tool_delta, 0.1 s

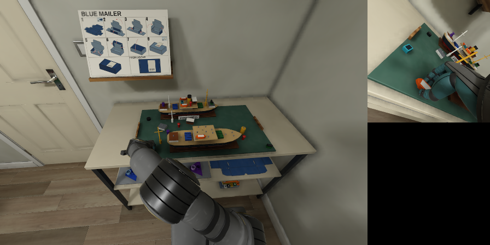R -171 622 422, 0 100 0, 19 0 98, 17, tips 13 23 104, 17 52 106, 4 52 106. Base. Head -5 44. Camera 645, 0 69 73, 100 0 0

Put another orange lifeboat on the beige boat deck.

R500500500500500500495t500499500i500496500m500494500 B500500500 E500500
